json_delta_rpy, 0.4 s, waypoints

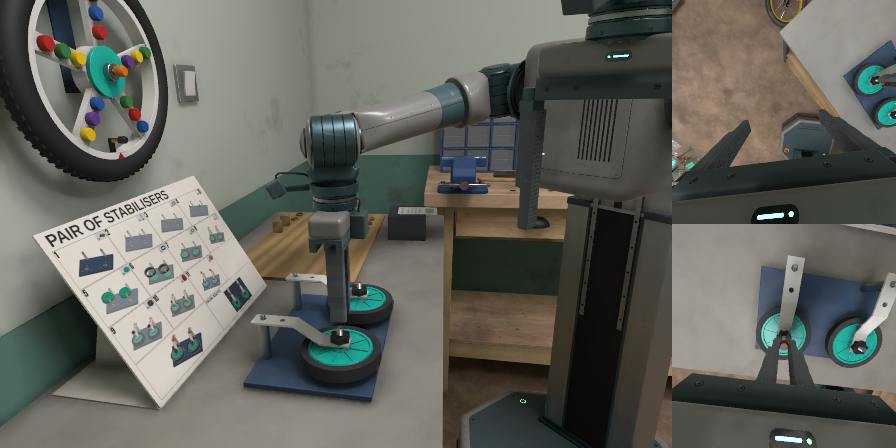R 665 -18 111, -1 -1 -100, -70 -72 1, 16. L 563 302 303, 0 0 -100, 26 -97 0, 128. Base. Camera 978 519 442, -48 -83 -29, -86 51 -4

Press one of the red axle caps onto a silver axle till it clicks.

{"right": {"position": {"x": 2.2, "y": -0.2, "z": -8.0}, "rotation": {"roll": 0.4, "pitch": -0.4, "yaw": 0.0}, "grip": 0.00}, "left": {"position": {"x": -0.2, "y": -1.3, "z": 0.5}, "rotation": {"roll": 0.1, "pitch": 0.0, "yaw": 0.0}}}
